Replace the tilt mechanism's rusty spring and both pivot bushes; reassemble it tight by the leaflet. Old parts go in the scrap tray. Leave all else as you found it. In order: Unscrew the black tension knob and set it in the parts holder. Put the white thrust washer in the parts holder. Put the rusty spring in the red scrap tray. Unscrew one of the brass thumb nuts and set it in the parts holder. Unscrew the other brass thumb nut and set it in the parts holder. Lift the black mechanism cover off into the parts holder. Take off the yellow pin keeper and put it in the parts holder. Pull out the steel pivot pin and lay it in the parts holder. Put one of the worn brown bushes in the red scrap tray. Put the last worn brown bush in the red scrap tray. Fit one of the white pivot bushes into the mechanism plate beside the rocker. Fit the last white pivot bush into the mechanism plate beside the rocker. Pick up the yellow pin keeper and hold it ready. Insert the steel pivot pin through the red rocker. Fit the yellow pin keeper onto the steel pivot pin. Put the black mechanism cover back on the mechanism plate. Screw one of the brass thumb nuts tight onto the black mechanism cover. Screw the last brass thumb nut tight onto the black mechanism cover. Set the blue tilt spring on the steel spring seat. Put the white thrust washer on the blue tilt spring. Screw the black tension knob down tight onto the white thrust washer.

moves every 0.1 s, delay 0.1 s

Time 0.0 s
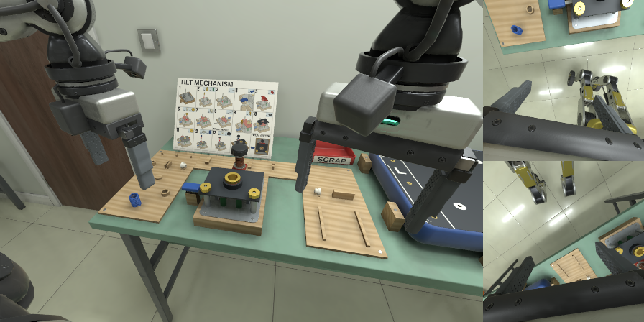C534 R533548296500600500414500552110e591505255 L453553319500600500586500448110e391507284 E531534

hold
B500500503
B500500511
B500500521
L499500500 B500500532
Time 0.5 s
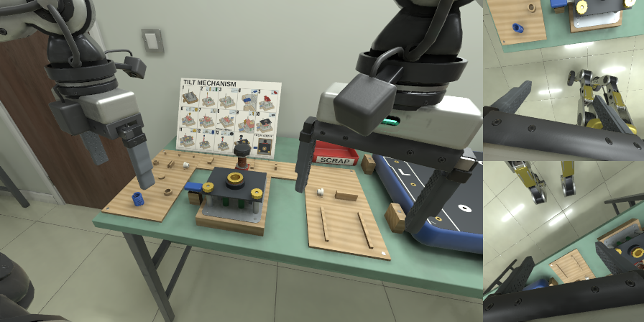C534 R533548296500600500414500552110e591505255 L453553319500600500586500448110e390507284 E531534

B500500542
R499500500 B500500552
B500500560
L499500499 B500500567
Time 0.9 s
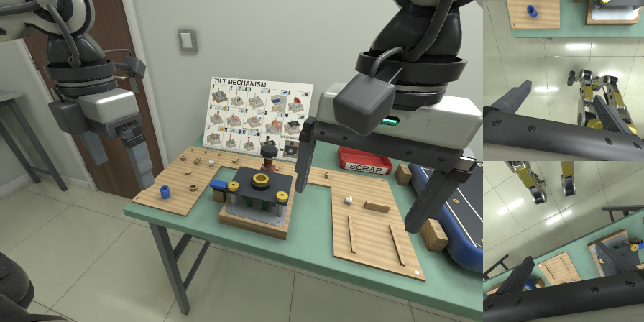C534 R533548296500600500414500552110e591505255 L453553319500600500586500448110e390507284 E531534

B500500572
B500500576
B500500579
B500500580
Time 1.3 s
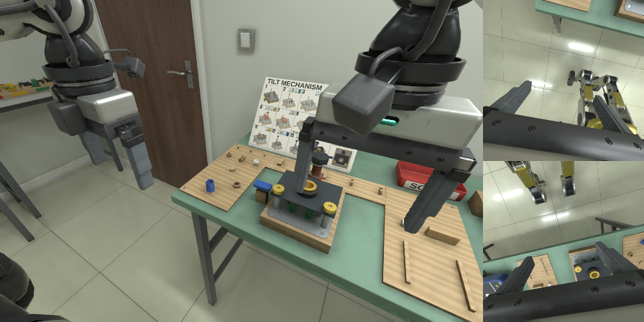C534 R533548296500600500414500552110e591505255 L453553318500600500586500448110e390507283 E531534

B500500580
B500500578
B500500575
B500500570
